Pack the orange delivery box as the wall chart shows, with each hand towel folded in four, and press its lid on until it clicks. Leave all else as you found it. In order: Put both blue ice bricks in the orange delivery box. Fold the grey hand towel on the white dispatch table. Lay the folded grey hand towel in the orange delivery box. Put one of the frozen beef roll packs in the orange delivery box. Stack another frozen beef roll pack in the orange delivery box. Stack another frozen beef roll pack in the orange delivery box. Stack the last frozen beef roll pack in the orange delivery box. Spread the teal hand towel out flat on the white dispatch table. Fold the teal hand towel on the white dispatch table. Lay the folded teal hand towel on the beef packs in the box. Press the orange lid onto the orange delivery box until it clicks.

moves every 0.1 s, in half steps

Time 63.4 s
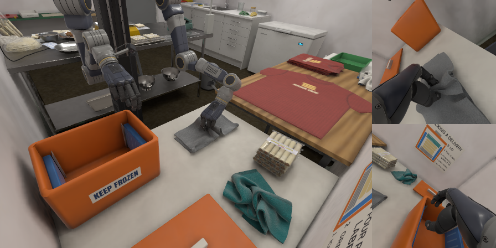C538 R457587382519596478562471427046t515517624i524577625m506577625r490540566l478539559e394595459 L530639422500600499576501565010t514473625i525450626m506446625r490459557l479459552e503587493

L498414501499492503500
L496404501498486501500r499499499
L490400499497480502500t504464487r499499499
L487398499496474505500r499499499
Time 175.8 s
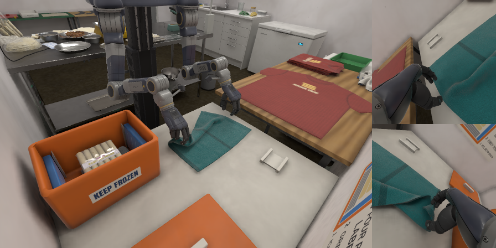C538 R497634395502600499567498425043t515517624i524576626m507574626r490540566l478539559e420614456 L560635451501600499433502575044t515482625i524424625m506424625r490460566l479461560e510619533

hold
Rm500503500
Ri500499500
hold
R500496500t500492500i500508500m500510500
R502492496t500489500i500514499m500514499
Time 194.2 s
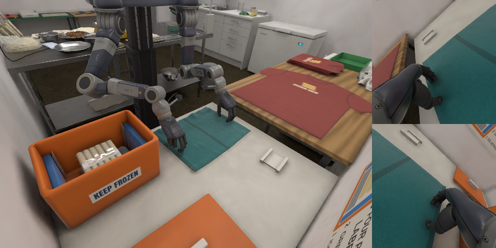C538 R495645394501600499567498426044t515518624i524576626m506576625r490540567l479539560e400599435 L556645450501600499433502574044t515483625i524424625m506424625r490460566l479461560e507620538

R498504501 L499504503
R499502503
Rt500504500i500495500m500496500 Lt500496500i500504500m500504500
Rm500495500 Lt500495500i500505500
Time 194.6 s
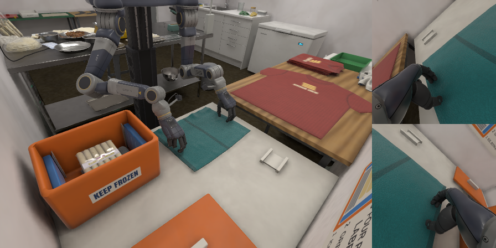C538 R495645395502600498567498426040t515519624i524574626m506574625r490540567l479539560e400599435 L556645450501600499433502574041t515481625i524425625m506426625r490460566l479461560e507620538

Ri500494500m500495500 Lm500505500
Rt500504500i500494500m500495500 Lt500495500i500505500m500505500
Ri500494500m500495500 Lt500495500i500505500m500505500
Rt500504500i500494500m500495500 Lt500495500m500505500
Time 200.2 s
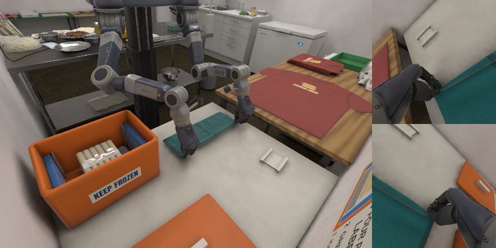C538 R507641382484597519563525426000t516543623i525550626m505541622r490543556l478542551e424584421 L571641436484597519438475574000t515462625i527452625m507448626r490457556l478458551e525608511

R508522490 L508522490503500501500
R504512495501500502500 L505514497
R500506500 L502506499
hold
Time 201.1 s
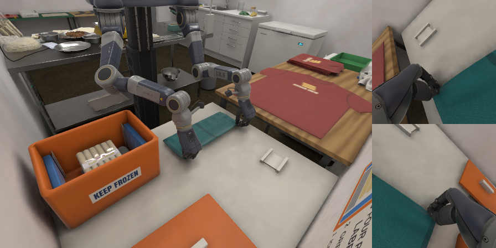C538 R508643380483597520563526427000t516544623i525552626m506544622r490542557l478541551e428584422 L572643435484597520438474574000t514461625i522449626m506448625r490458557l478459551e526607509

R497470502t499477502i499523500m502529504r500499506l501498507e493488493 L499490503t502521500i502475501m500476501r500502508l501502507
R492450505495500496500t499475503i499525500m501530504r500498508l500499505e481484489 L498482501t501527500i501472499m501478500r500501507l500501505
R489432509491498494500t499479501i498515499m500519500r500499505e471486488 L498472501t500505501i500497499m500498501r500500505
R483414514489496490500i499507500r500499503l500500502e460490490 L496464501498506501500t500500499i500501499m500502500l500500502
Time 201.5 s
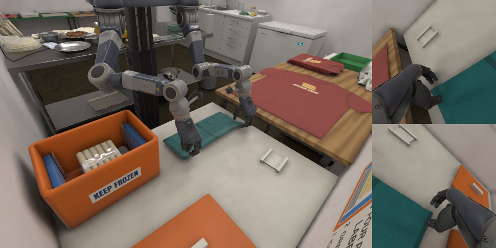C538 R506631381487598515564520426040t515519625i524574625m507575625r490540565l478540557e423581420 L572639435484597520438475574034t515478625i524430626m506430626r490460565l478460557e526606509

R476400518487496487500i500503500r500500501e451490491 L493460500497514499500t500503500i499496500m500495500r500500502
R473396520483496485500t500499500i500502500m500501500e448488493 L487460499498520497500t500517499i499482499m500482499r500500501
R471396521483496485500l500500501 L479468497498526497500t500524500i500476500m500476500l500500501
R470396520483496485500 L473480496496532498500t500522500i500481500m500478500
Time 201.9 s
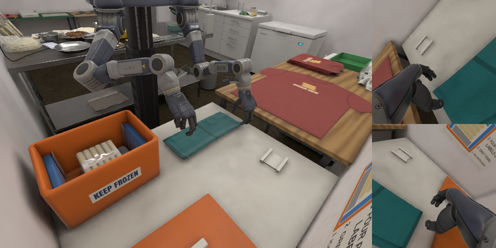C538 R501608385498600502568502427045t515517625i524577625m506577625r490540566l478540559e411579418 L569631434489597520451477584070t515495625i524410626m506411626r490460566l478460559e527605508

R470398520483496485500 L468490495494536499500t500515500i500488500
R469400522485494484500e458484498 L465496494494538499500i500493499
R469404522485494484500e461482499 L462498493494538499500
R466418525485496484500l501499501e460492505 L462498493494536499500i500498500
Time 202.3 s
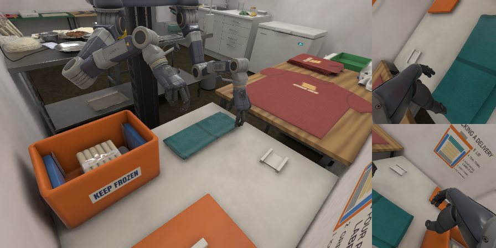C538 R495587389511599489570484430045t515517625i523577625m506577625r490540566l478540559e401576418 L561631432496598518477481596090t515506625i524401625m506401626r490460566l478460559e526607510

R463436527486496485500e460502512 L462498493493536500500
R463458524487496487500e462512518 L463498495493536500500
R468478523489496490500e465518520 L465498494493536500500
R476492518494498494500e475516516 L465498494494536502500
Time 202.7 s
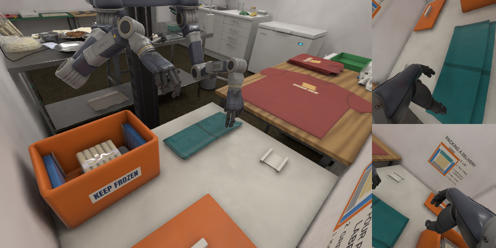C538 R487579393521596480569472434045t515517625i523577625m506577625r490540566l479539560e392578422 L553630430501599514504486599090t515506625i524401626m506401626r490460566l478460559e525608511

R484498513498500497500 L465496494494536502500
R493500507499500498500 L465498494494536502500
L465498494494536502500
L465498494494536502500
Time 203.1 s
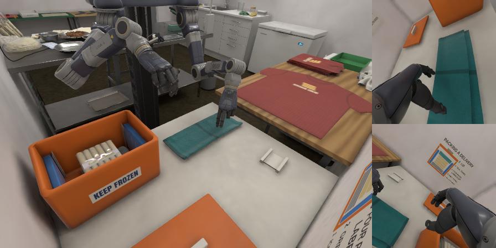C538 R486579394522595480569470434045t515517625i523577625m506577625r490540566l479539560e390580424 L546630428503600508532491594090t515506625i524401626m506401626r490460566l478460559e525608511

L465500494494536502500
L466504496495536503500
L466506496495536503500
L468508495495536503500
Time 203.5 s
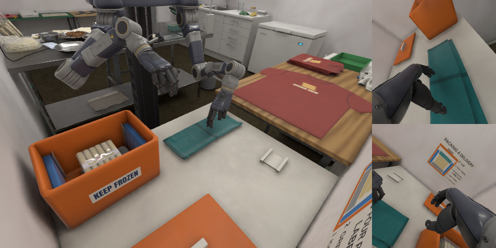C538 R486579394522596480569470434045t515517625i523577625m506577625r490540566l479539560e390580424 L538631426503600504557495582090t515506625i524401626m506401626r490460566l478460559e525607509

L468508495496536505500
L471510495496532505500
L476508496495526503500
L484504498497518502500
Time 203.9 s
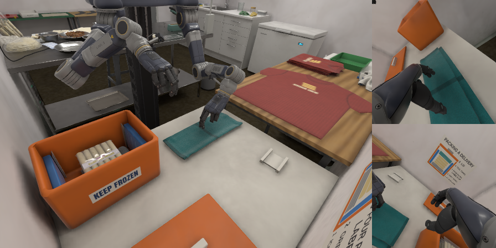C538 R486579394522596480569470434045t515517625i523577625m506577625r490540566l479539560e390580424 L532633425501600500574499567090t515506625i524401626m506401626r490460566l478460559e526605507

L491502501498512501500
L495502503
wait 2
L501498502
L501500502
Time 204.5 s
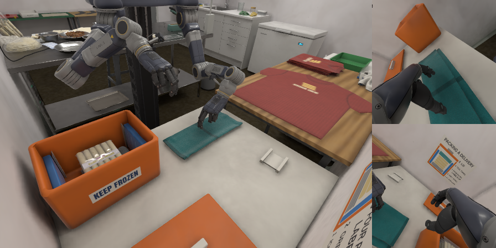C538 R486579394522596480569470434045t515517625i523577625m506577625r490540566l479539560e390580424 L531634425500600500576500565090t515506625i524401626m506401626r490460566l478460559e526605506

L501506502
L501516502
L501528502500502500500
L503536501
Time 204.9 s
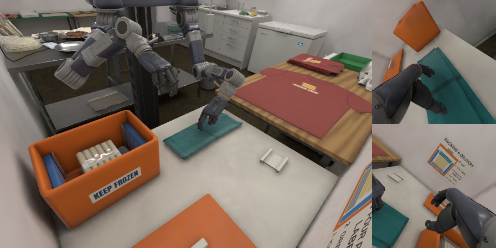C538 R486579394522596480569470434045t515517625i523577625m506577625r490540566l479539560e390580424 L532638424500600500577500564090t515506625i524401626m506401626r490460566l478460559e526605507

L503536501
L501530502
L499520503
L499510503
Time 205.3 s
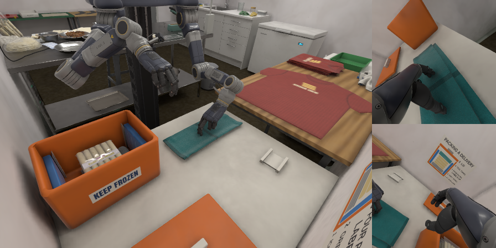C538 R486579394522596480569470434045t515517625i523577625m506577625r490540566l479539560e390580424 L532644424500600500577500564090t515506625i524401626m506401626r490460566l478460559e525606508

L499504503
Lt500499500
hold
Lt500495500i500504500m500505500
hold
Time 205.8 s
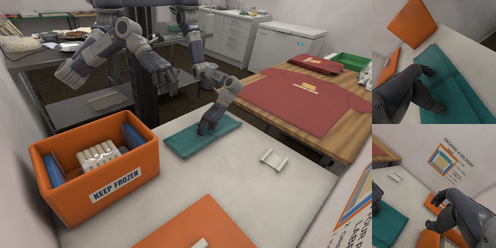C538 R486579394522596480569470434045t515517625i523577625m506577625r490540566l479539560e390580424 L532645424500600499577500564089t515506624i524401626m506402625r490460566l478460559e525606508

Lt500495500i500505500
Lt500495500i500505500m500505500
Lt500495500i500505500m500505500
Lt500494500i500505500m500505500
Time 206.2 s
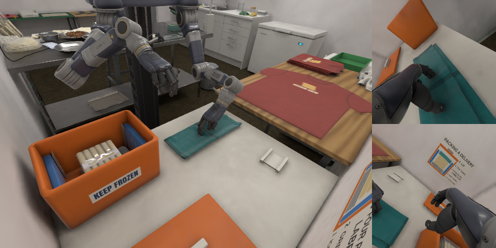C538 R486579394522596480569470434045t515517625i523577625m506577625r490540566l479539560e390580424 L532645424500600499577500564079t515500624i524407625m506407625r490460566l478460559e525606508

Lt500494500i500505500m500505500
Lt500494500i500506500m500505500
Lt500494500i500506500m500505500
Lt500494500i500506500m500505500
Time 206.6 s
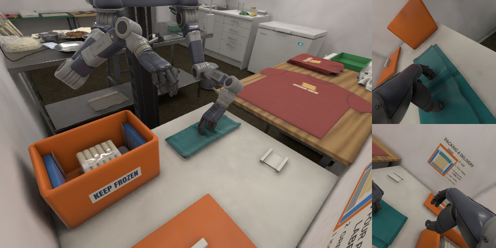C538 R486579394522596480569470434045t515517625i523577625m506577625r490540566l479539560e390580424 L532645424500600499577500564068t515495624i524412625m506412625r490460566l478460559e525606508

Lt500494500i500506500m500505500
Lt500494500i500506500m500505500
Lt500495500i500506500m500505500
Lt500495500i500505500m500505500
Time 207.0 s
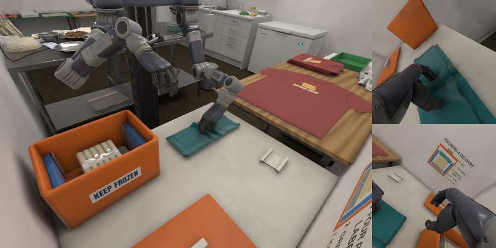C538 R486579394522596480569470434045t515517625i523577625m506577625r490540566l479539560e390580424 L532645424500600499577500564058t515490624i524417625m506417625r490460566l478460559e525606508

Lt500495500i500505500m500505500
Lt500495500i500505500m500505500
Li500505500m500505500
Lt500496500i500505500m500504500
